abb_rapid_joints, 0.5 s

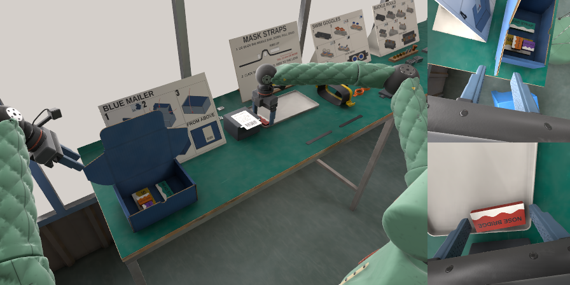R joints 119 46 -111 97 -70 89 -44, 800 -269 26, -1 0 -100, -100 -1 1, 91. L joints -50 124 67 71 138 -101 -75, 800 498 228, -5 -51 -86, -100 10 0, 40. Torso joints 303. Base. Camera 78 538 782, 62 -45 -64, -62 -79 -4
T_ROB_R: MoveAbsJ [119.3,46.3,-110.6,96.7,-70.3,89.0,-43.8], vmax, fine, tool0;
T_ROB_R: g_MoveTo 90.8;
T_ROB_L: MoveAbsJ [-49.6,123.8,66.6,70.9,138.1,-100.7,-75.2], vmax, fine, tool0;
T_ROB_L: g_MoveTo 40.0;
Set_torso [302.7];
Set_base [0.0,0.0,0.0];

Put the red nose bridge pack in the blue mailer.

T_ROB_R: MoveAbsJ [118.5,46.1,-110.7,96.6,-70.9,88.2,-44.1], vmax, fine, tool0;
T_ROB_R: g_MoveTo 68.8;
T_ROB_L: MoveAbsJ [-49.7,124.0,66.6,70.7,138.1,-100.7,-75.3], vmax, fine, tool0;
Set_base [0.1,0.0,0.0];
